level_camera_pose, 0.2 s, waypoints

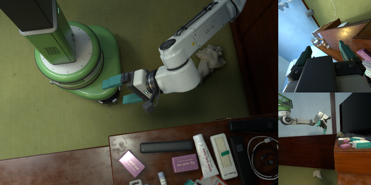R -67 833 191, -83 55 -9, 55 79 -28, 94. Camera 2055, 0 97 22, 100 0 0
R483708298417555491555579472094

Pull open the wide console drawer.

R506719291413538468542590491094
